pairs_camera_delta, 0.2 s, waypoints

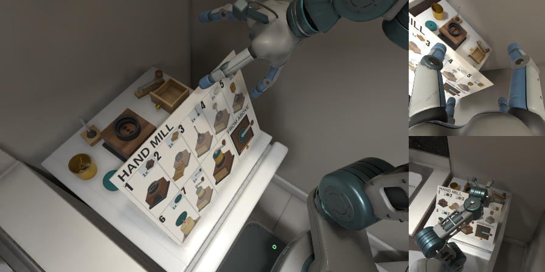R 59 -165 516, -54 8 84, 59 -67 45, 160, tips 0 -93 158, 93 0 158, 0 93 158, -93 0 158. Base. Camera 696, 5 -49 -87

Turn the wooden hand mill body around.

position x=-37 y=+7 z=-23 rotation rx=-0.8 ry=+0.7 rz=+6.4 thumb thumb_x=+0 thumb_y=+0 thumb_z=+0 middle middle_x=+0 middle_y=+0 middle_z=+0 ring ring_x=+0 ring_y=+0 ring_z=+0 | base forward=+0 left=+0 turn_left=+0.0
